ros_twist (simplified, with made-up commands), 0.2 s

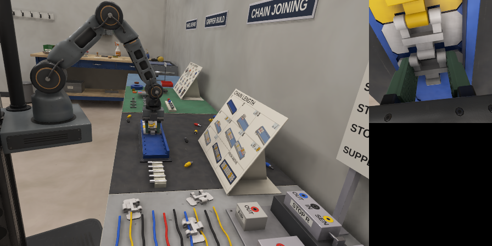R 457 -67 45, 0 0 -100, 94 -35 0, 42. Base. Camera 7 -1018 456, 52 79 -33, 85 -52 8

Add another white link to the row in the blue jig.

twist: {linear: {x: 0.008, y: 0.018, z: -0.015}, angular: {x: 0.00, y: 0.00, z: 0.00}}
gripper: {position: 0.032}
cmd_vel: {linear: {x: -0.001, y: 0.000}, angular: {z: 0.00}}
